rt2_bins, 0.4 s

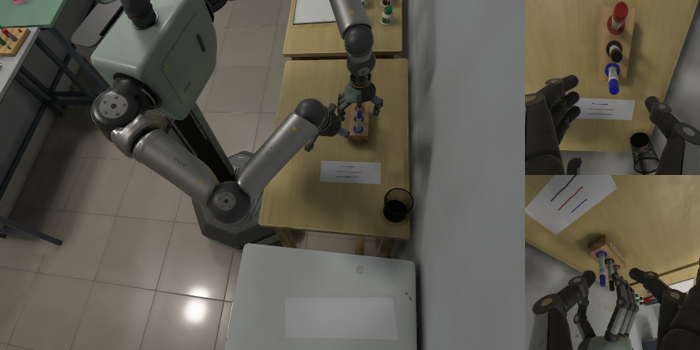R 504 88 197, 4 46 -88, -97 21 7, 44, tips 0 -32 145, 23 102 129, 0 30 147, -23 102 129. L 558 189 168, 1 2 -100, 97 26 2, 87, tips 0 53 145, 23 -51 147, 0 -52 147, -23 -52 147. Base. Camera 735 -518 1180, -34 34 -88, 90 40 -19

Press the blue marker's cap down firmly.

0 128 128 128 128 128 128 166 128 128 128 128 128 128 128 128 128 128 128 128 102 141 173 128 128 128 77 128 128 128 128 128 128 128 128 128 128 128 128 128 128 128
